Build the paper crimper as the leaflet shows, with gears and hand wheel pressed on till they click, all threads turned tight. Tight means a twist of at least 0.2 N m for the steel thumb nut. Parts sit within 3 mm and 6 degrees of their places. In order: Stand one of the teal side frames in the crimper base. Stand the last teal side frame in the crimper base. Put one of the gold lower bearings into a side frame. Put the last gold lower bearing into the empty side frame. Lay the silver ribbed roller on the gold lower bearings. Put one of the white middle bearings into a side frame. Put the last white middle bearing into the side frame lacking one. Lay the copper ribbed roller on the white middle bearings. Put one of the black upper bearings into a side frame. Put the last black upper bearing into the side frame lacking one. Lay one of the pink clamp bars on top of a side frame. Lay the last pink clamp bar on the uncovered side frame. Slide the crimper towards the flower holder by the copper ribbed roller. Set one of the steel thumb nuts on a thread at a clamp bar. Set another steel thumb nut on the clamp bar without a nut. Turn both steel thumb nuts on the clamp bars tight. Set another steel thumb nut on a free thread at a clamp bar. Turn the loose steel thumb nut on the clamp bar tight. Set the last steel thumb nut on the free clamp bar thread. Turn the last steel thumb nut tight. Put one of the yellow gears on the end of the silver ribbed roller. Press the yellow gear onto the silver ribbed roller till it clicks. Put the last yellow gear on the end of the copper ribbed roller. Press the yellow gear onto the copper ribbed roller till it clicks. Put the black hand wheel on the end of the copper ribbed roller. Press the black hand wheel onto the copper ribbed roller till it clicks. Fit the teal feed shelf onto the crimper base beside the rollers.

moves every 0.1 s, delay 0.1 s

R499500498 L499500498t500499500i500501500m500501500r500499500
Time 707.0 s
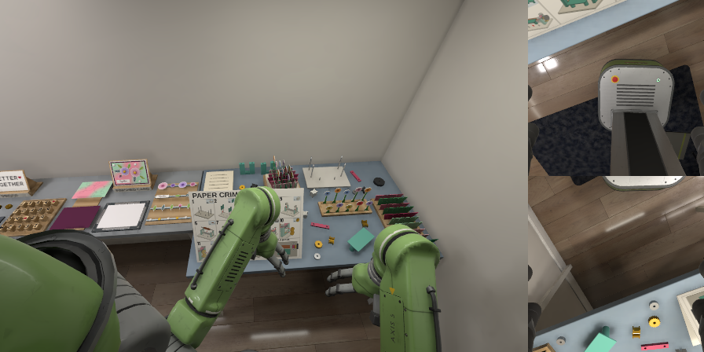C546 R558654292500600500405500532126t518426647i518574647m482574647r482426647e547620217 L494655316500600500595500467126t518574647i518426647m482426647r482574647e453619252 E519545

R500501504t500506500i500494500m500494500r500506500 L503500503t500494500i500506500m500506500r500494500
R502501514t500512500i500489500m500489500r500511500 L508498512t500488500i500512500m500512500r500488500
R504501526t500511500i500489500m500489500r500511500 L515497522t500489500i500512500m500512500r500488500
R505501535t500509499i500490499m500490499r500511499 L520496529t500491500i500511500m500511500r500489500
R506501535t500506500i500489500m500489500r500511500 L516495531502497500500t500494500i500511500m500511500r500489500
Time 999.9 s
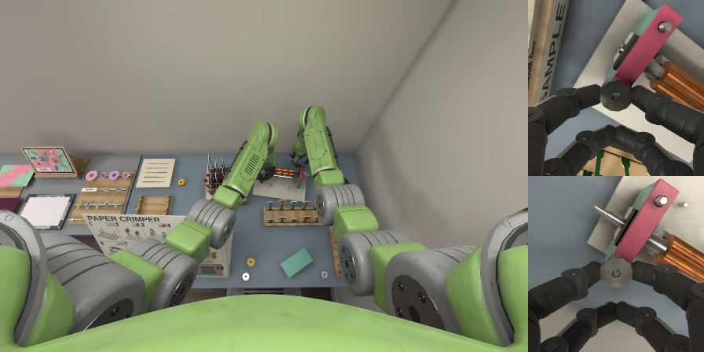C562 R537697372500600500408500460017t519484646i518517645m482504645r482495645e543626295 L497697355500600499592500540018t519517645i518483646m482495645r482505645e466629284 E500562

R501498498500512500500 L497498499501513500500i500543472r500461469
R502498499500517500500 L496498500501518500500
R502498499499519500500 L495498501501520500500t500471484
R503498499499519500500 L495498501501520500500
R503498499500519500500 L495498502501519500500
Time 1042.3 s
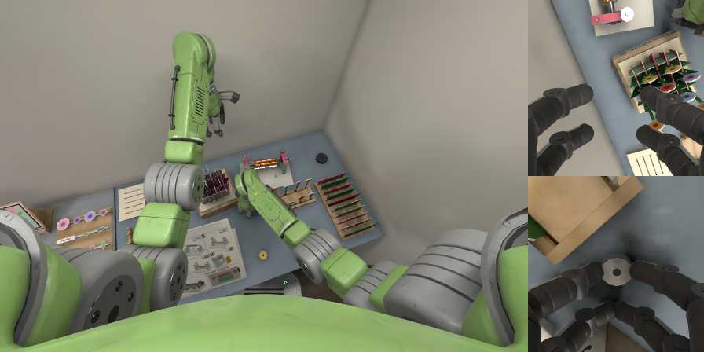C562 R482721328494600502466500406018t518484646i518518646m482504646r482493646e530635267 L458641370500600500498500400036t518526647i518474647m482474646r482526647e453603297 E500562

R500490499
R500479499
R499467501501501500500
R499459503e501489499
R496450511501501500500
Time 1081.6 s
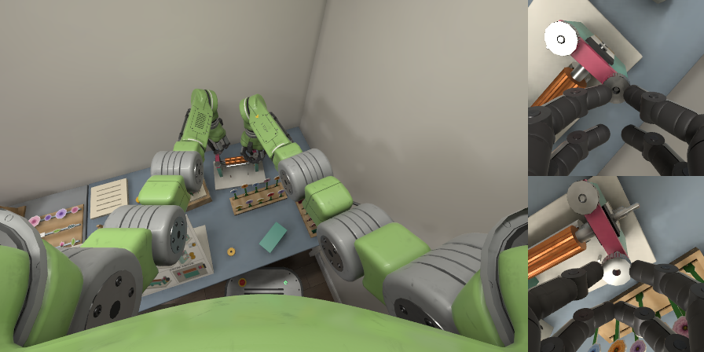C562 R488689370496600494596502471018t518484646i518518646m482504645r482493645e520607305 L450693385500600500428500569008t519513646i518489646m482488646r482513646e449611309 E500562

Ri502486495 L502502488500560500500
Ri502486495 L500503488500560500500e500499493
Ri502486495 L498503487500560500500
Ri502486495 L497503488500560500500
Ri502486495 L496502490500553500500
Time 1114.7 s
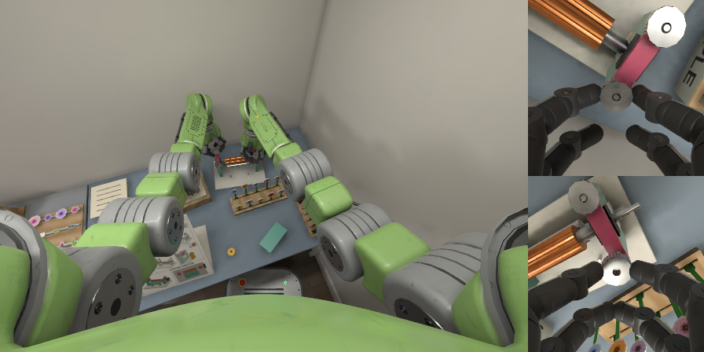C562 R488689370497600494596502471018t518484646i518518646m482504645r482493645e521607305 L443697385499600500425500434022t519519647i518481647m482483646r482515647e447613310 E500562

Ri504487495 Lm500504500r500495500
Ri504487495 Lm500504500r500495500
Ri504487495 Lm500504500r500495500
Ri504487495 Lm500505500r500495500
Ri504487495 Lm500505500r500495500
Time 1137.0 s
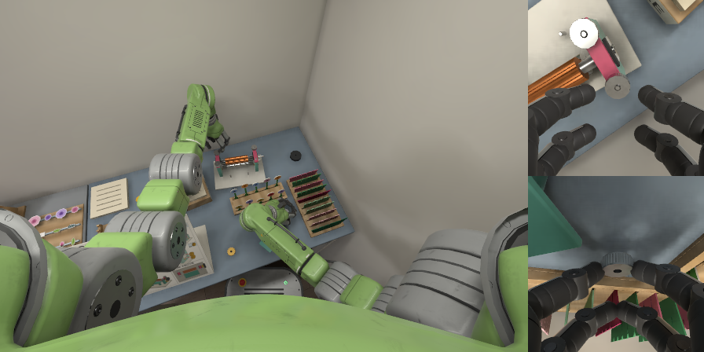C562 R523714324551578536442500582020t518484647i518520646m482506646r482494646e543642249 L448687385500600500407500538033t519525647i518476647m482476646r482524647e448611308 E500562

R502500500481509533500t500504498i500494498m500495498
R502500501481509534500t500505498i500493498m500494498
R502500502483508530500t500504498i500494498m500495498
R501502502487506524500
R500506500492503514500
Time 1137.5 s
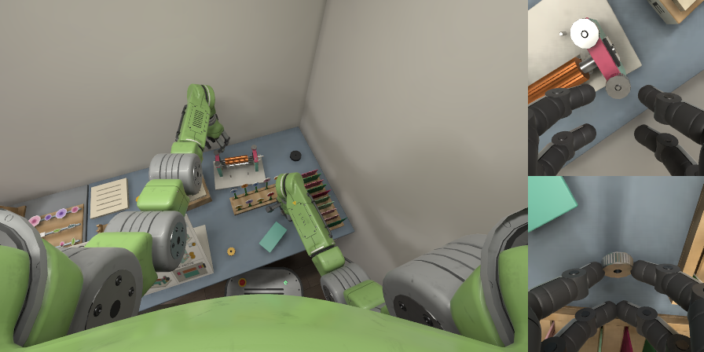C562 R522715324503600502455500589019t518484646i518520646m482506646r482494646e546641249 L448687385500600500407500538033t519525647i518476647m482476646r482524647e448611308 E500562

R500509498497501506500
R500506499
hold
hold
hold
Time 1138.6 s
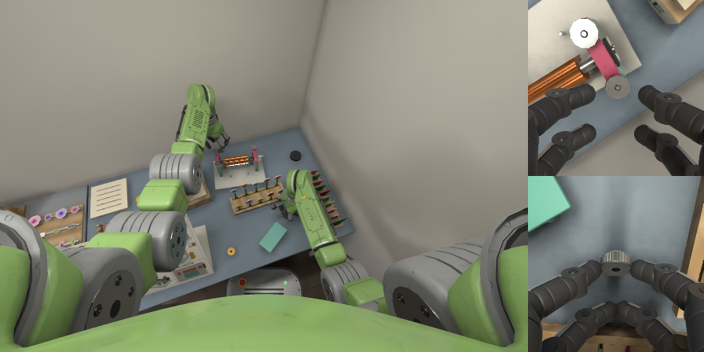C562 R522718324494600497457500590020t519482649i518519648m482506646r482494646e546642252 L448687385500600500407500538033t519525647i518476647m482476646r482524647e448611308 E500562

hold
hold
hold
hold
R500502499
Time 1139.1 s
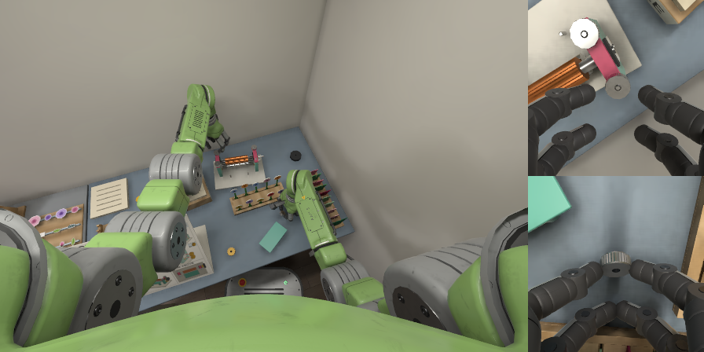C562 R522718324494600497457500590020t518483647i518518648m482506646r482494646e546642252 L448687385500600500407500538033t519525647i518476647m482476646r482524647e448611308 E500562

R499505498
R499506498
R500504499
R502501500
R503500501t501502500i500497499
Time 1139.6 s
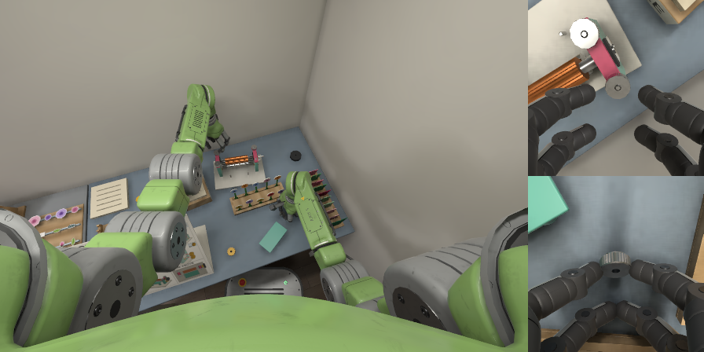C562 R522720323494600497457500590019t518483647i518518647m482506646r482494646e546642252 L448687385500600500407500538033t519525647i518476647m482476646r482524647e448611308 E500562

R503501501t501503499
R503501501t501504499i500496499
R503501501t500506498i500496498
R503501501t500507497i500495498
R503501501t499508497i500494498
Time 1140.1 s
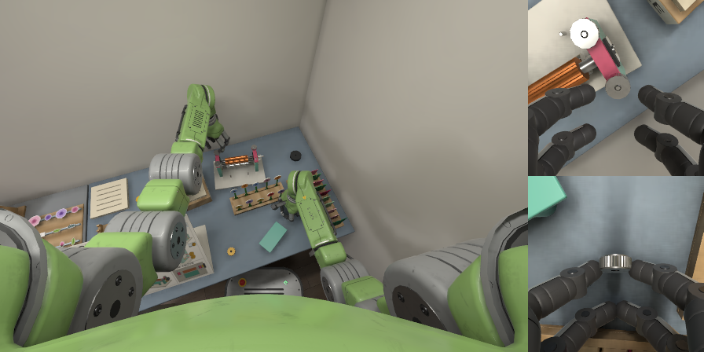C562 R523720324494600497457500590019t519482647i518518647m482506646r482494646e546642252 L448687385500600500407500538033t519525647i518476647m482476646r482524647e448611308 E500562

R503502501
R503502501
R503501500
hold
hold
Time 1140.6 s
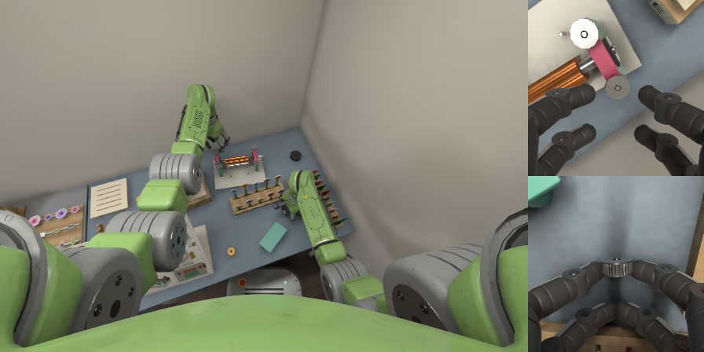C562 R525721325494600497457500590019t518484646i518519647m482506646r482494646e546642253 L448687385500600500407500538033t519525647i518476647m482476646r482524647e448611308 E500562

hold
Rt500499500i500498500m500497499r500503499
Rt500499500i500499500m500499500r500501500
Ri500501500m500501500r500499500
Rt500499500i500502500m500502500r500498500
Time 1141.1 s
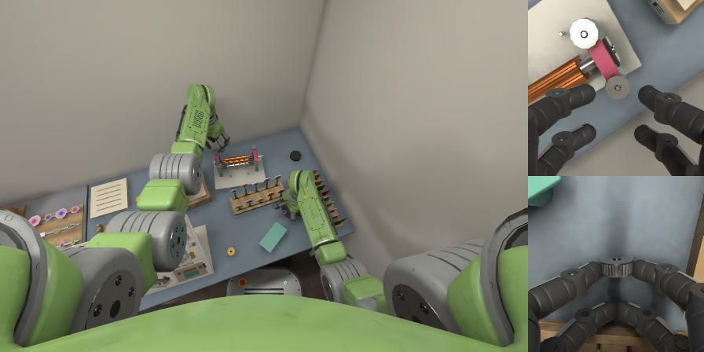C562 R525721325494600497457500590021t518483646i518520648m482506646r482493646e546642253 L448687385500600500407500538033t519525647i518476647m482476646r482524647e448611308 E500562

Rt500498500i500503500m500503500r500497500
Rt500497500i500503500m500504500r500497500
Rt500492500i500507499m500516500r500485500
Rt500489500i500509499m500524500r500477500
Rt500493500i500506499m500525500r500475500
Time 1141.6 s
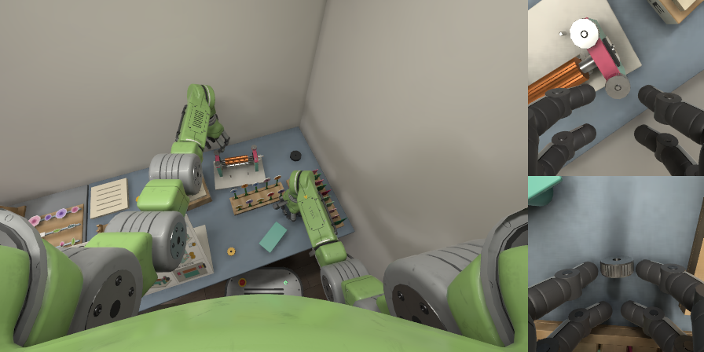C562 R525721325494600497457500590032t518477647i518525647m482515646r482485646e546642253 L448687385500600500407500538033t519525647i518476647m482476646r482524647e448611308 E500562

Ri500502500m500520500r500480500
Ri500499500m500513500r500487500
Rm500502500r500493500
Rm500496501r500498500
Rm500493501r500502501
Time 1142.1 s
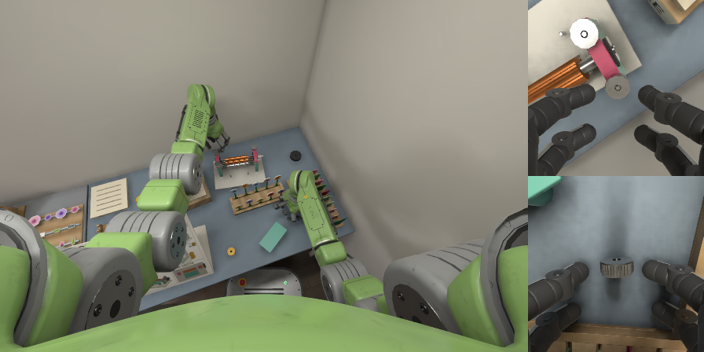C562 R525721325494600497457500590041t518472647i518529647m482537646r482462646e546642253 L448687385500600500407500538033t519525647i518476647m482476646r482524647e448611308 E500562

Rm500492501r500506501
Rm500492500r500509501
Rm500493500r500509500
Rm500494500r500508500
Rr500507500
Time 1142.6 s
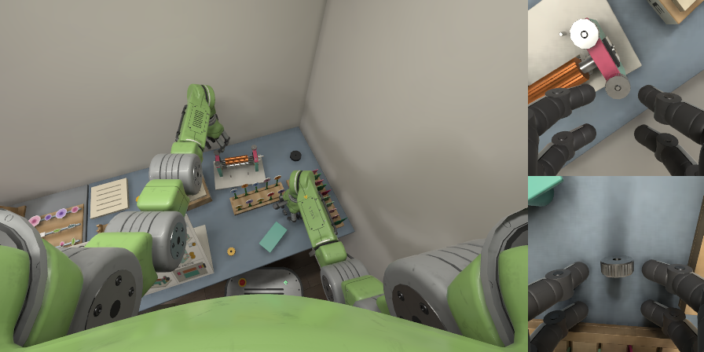C562 R525721325494600497457500590041t518472647i518528647m482527647r482470646e546642253 L448687385500600500407500538033t519525647i518476647m482476646r482524647e448611308 E500562

Rr500505500
hold
Rm500499500
hold
Rm500501500
Rr500499500
hold
Rm500501500
R500495499t500501500i500498500m500499500r500501500 L501495496500499500500i500499500r500501500
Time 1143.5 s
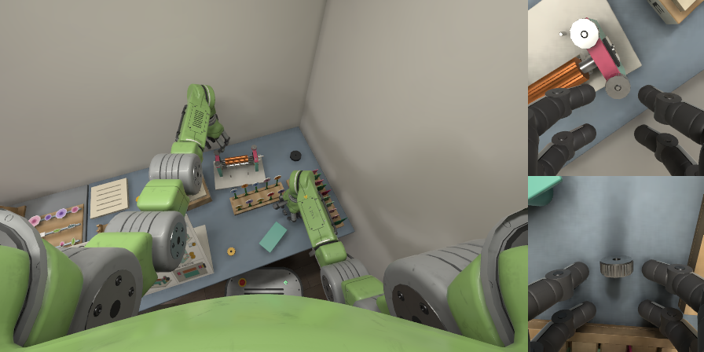C562 R525721325494600497457500590041t518472647i518528647m482526646r482475646e546642253 L448687385500600500407500538033t519525647i518476647m482476646r482524647e448611308 E500562

R500486499t500505499i500493499m500493499r500506499 L503489491501497501500
R499477495502494500500t500509498i500488497m500488497r500512497 L506479485501495502500
R496473486505483502500t500511497i500484495m500484495r500515495 L509467479501492502500
R491472479508471503500t500499501i500502501m500504501r500495501 L510456475501491501500e505498478
R485470480511460503500 L512450472500491500500e504491480
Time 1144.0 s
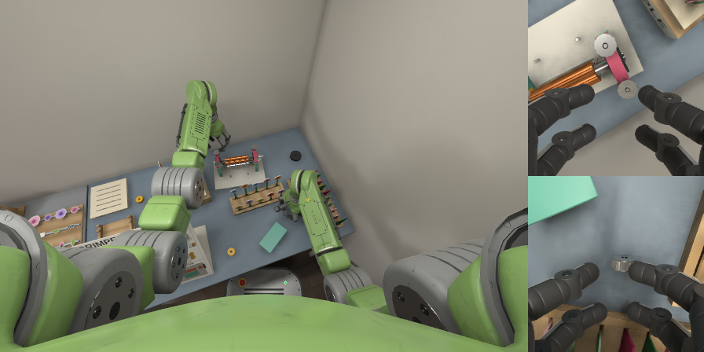C562 R523710320492600502438493578019t518481645i518516644m482514643r482486643e548641244 L451674377498600502404497528033t519525647i518475647m482476646r482525647e450614298 E500562

R482470487513454503500 L512450474499492499500
R483472497514452502500e505491485 L511455479498494499500
R485473506514452501500i500502500 L510461484498495499500
R487474512513452500500 L509468487498496499500
R490474515512452500500 L507476489
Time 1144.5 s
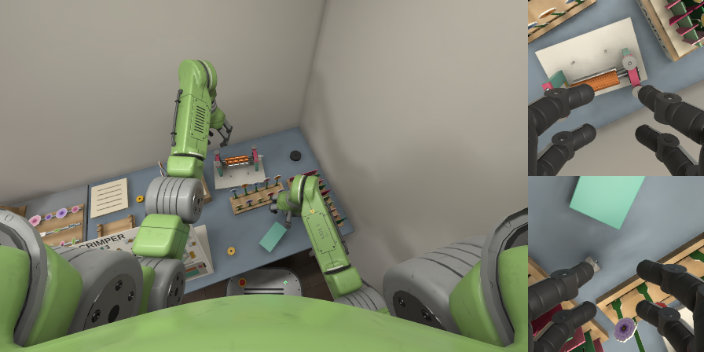C562 R515696320482597515402481509033t518475647i518525647m482524646r482475646e550638237 L456654368499600502402498517033t519525647i518475647m482476646r482525647e452609292 E500562

R494472517513452500500 L505484491498498499500
R499471517513452499500 L503491494
R503469516513451499500 L501496496
R508469515513453499500
R512469513513457500500
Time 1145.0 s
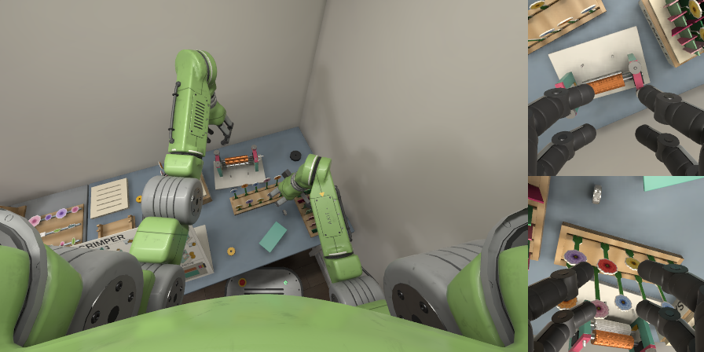C562 R514679330468593515439491421034t518475647i518525647m482524646r482475646e547634245 L458648365500600500401500515033t519525647i518475647m482476646r482525647e452606290 E500562

R513472509512463501500
R513477505511469500500
R511483502509477500500
R508489500506484500500
R504494499503491500500 L500499499
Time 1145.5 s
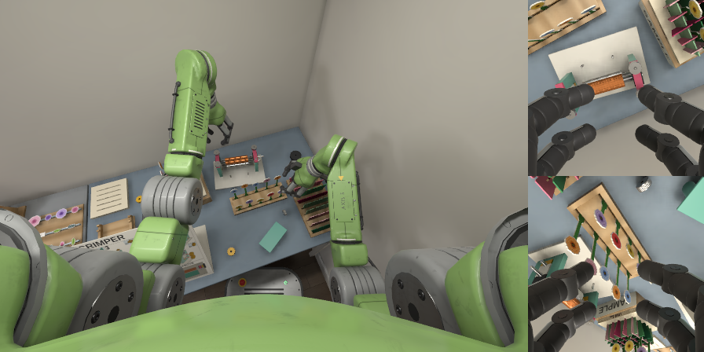C562 R519669332460591513482506402034t518475647i518525647m482525646r482475646e547631249 L458648365500600500401500515033t519525647i518475647m482476646r482525647e452605290 E500562

hold
R500499499
hold
hold
B500502503
B502508512
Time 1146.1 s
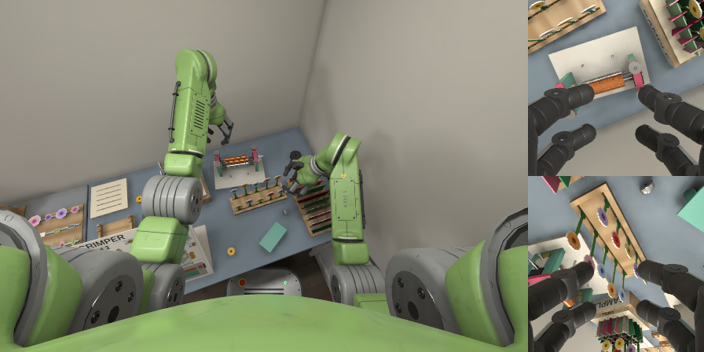C562 R520668332459591512488508401034t518475647i518525647m482524646r482475646e547631250 L458648365500600500401500515033t519525647i518475647m482476646r482525647e452605290 E500562

B504516525
B505525539
B506533551
B507540561
B508545568
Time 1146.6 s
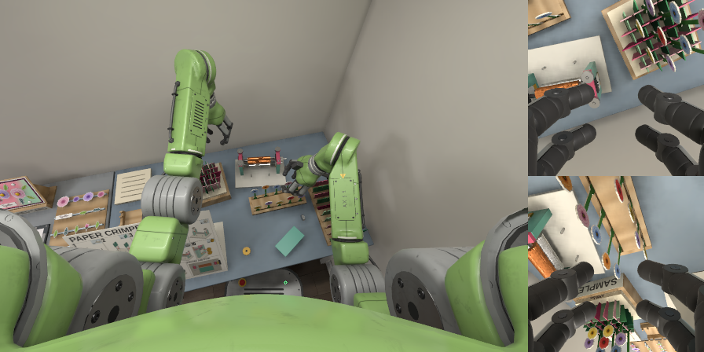C562 R519668333459591512488508401034t518475647i518525647m482525646r482475646e546631250 L457648365499600500401499515033t519525647i518475647m482476646r482525647e450605290 E500562

B508548573
B508550577
B507550577
L501498497 B507548575
B507545570
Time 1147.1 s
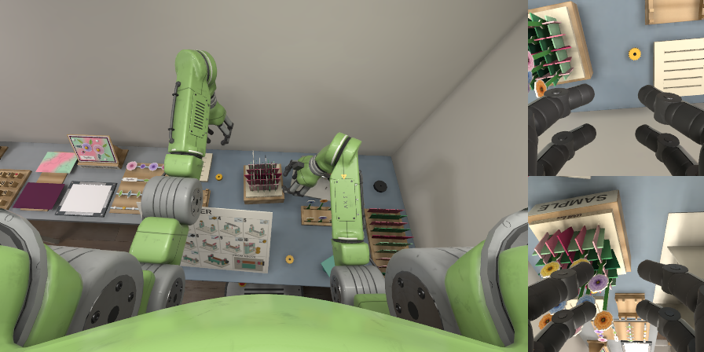C562 R520668332460591512488508401034t518475647i518525647m482524646r482475646e548631249 L458648364500600500401500515033t519525647i518475647m482476646r482525647e453605289 E500562

B507541564
B506535554
B505528543
B504520531
B503511518
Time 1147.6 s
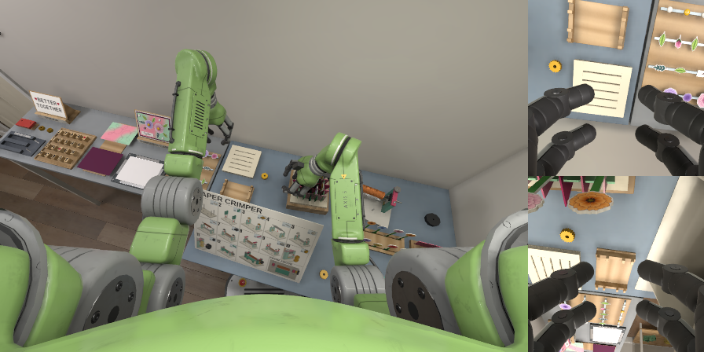C562 R521668332460591512488508401034t518475647i518525647m482524646r482475646e551631248 L459648364500600500401500515033t519525647i518475647m482476646r482525647e456605290 E500562

hold
hold
hold
hold
hold
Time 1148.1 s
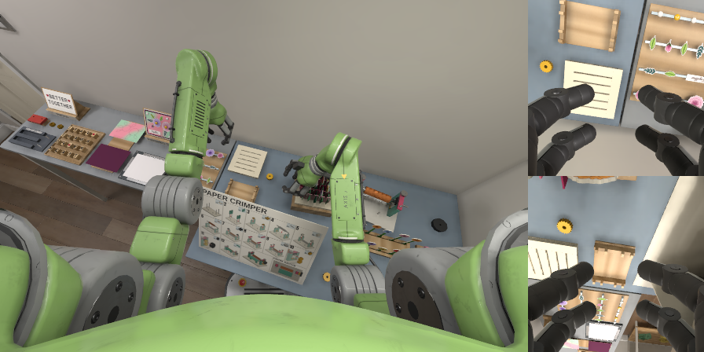C562 R520668332459591512488508401034t518475647i518525647m482524646r482475646e546631250 L458647365500600500401500515033t519525647i518475647m482476646r482525647e451605290 E500562

hold
R498501499 L498502499
R500507499e500508501 L500507499e500508501
R501516499e500516501 L501515498e500516501
R501522499e500521501 L501521498e500521501
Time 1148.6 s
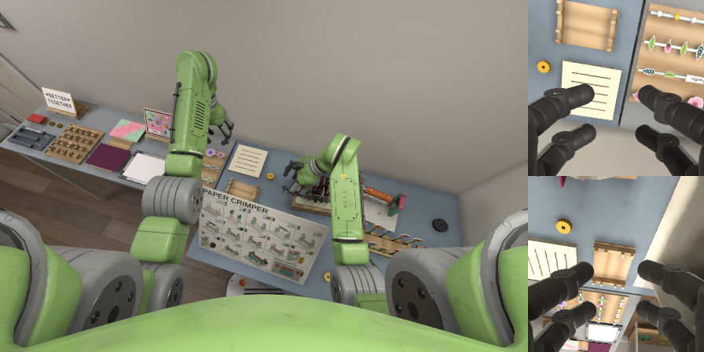C562 R520669333460591512488508401034t518475647i518525647m482524646r482475646e548631250 L458648365500600500401500515033t519525647i518475647m482476646r482525647e453606290 E500562

R501522499e500521501 L501521499e500521501
R500518499e500520501 L500518500e500519501
R499510499e500514501 L499510499e500512502
hold
hold
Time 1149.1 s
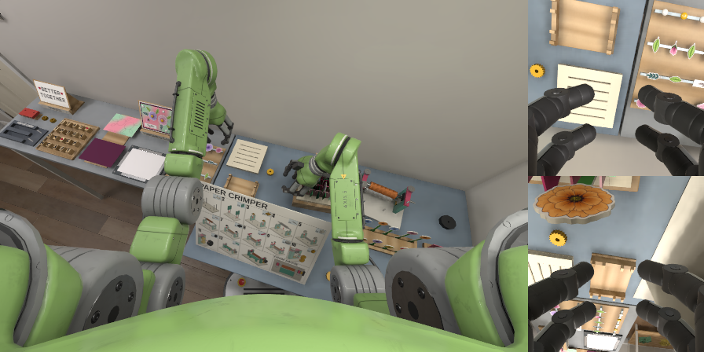C562 R520668332460591512488508401034t518475647i518525647m482524646r482475646e547631250 L458647365500600500401500515033t519525647i518475647m482476646r482525647e452605290 E500562

hold
hold
R501498499
R502490500
R505480500
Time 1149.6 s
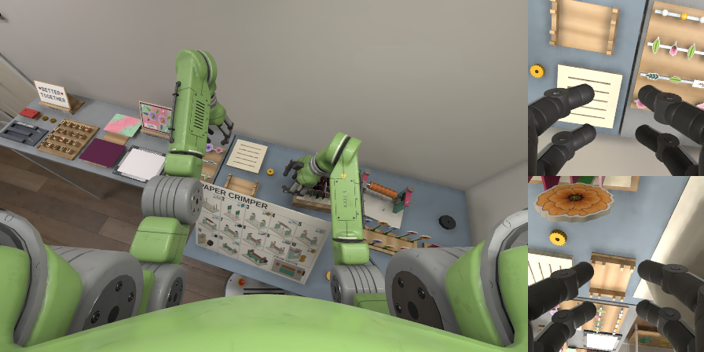C562 R520667333459591512488508401034t518475647i518525647m482525646r482475646e547631250 L458648365500600500401500515033t519525647i518475647m482476646r482525647e452606290 E500562

R518470503500500502500
R533465505500500504500
R549470506500499504500
R560480504500499504500
R566491500500499504500
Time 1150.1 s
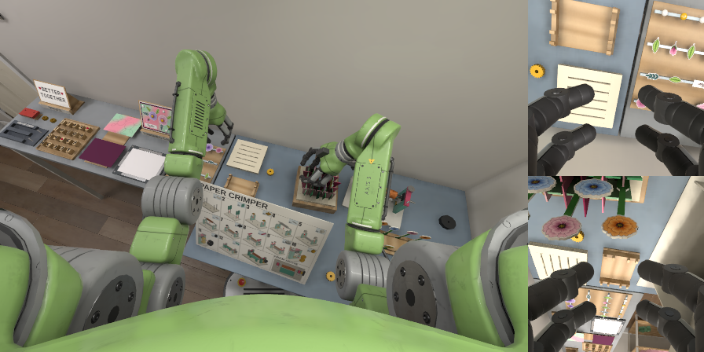C562 R537653335455588512488508401034t518475647i518525647m482525646r482475646e549625256 L458648365500600500401500515033t519525647i518475647m482476646r482525647e452606290 E500562

R568498495500500503500
R567504489500500502500
R565508483500500501500
R563511477
R560513471
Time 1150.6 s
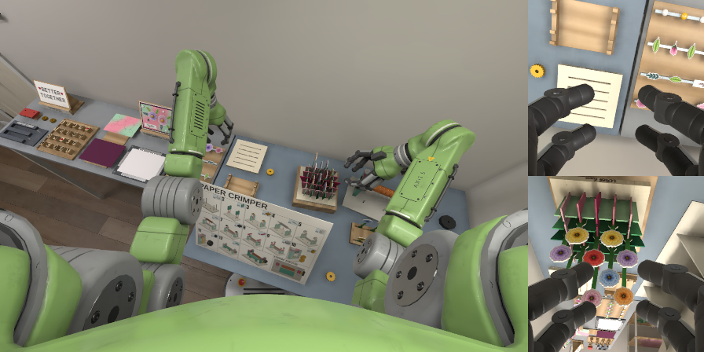C562 R571653330450585513487507401034t518475647i518525647m482525646r482475646e558616261 L458648365500600500401500515033t519525647i518475647m482476646r482525647e452606290 E500562

R557515465
R553515460499499498500
R548516454499499497500
R543516450500500496500
R538517445500500496500
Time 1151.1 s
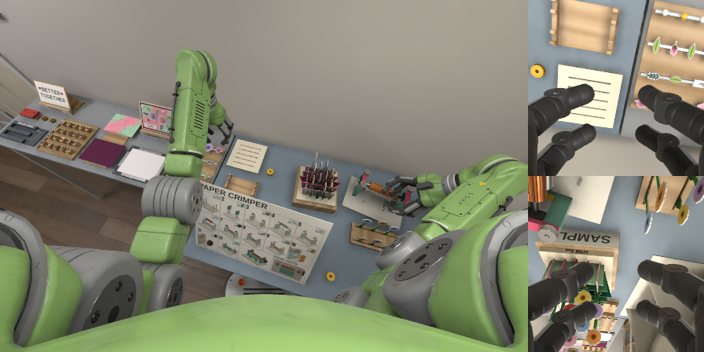C562 R602662308452587513488508401034t518475647i518525647m482525646r482475646e567609258 L458648365500600500401500515033t519525647i518475647m482476646r482525647e452606290 E500562

R533518442499499496500e506501487
R527520440499499496500e503507487
R523523440499500496500e501510486 Le500500501
R517528440499500496500
R512534444499499497500
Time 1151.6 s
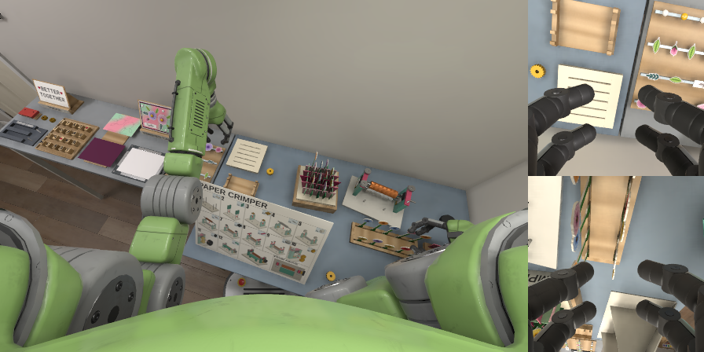C562 R616672278457589514488509401034t518475647i518525647m482525646r482475646e569610251 L458647365500600500401500515033t519525647i518475647m482476646r482525647e452605291 E500562

R508541454499499497500
R505544465
R502542479
R501537490
R500527496
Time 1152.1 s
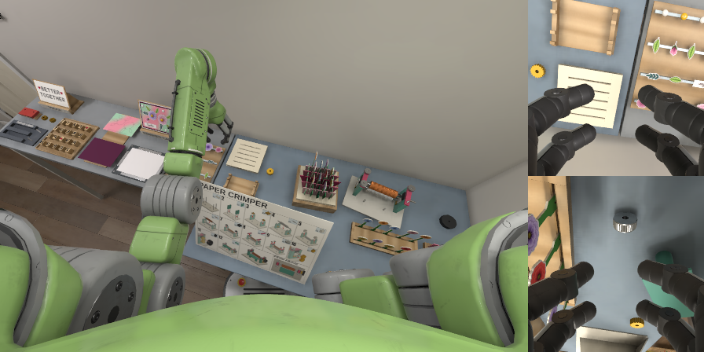C562 R619693263458590513488509401034t518475647i518525647m482525646r482475646e570620248 L458647365500600500401500515033t519525647i518475647m482476646r482525647e452605291 E500562

R500517498
R499508499
hold
hold
hold
